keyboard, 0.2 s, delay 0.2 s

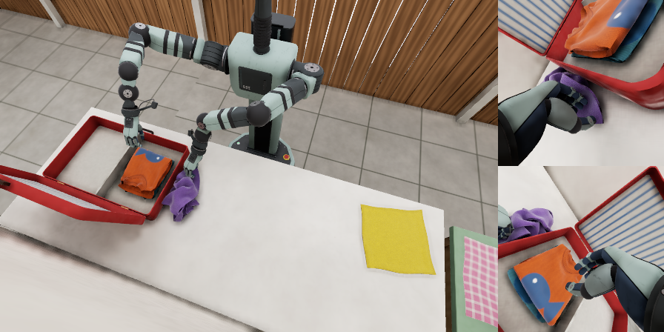R -448 889 610, 1 100 -1, -14 -1 -99, 26, tips 13 20 105, 18 59 105, 4 59 105, -11 59 102. L -259 1057 566, 0 100 0, 59 0 81, 24, tips 12 -21 104, 17 -57 105, 3 -58 105, -11 -58 102. Base. Camera 1082, 0 87 48, 100 0 0

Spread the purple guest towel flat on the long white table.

R> x1 L> f4
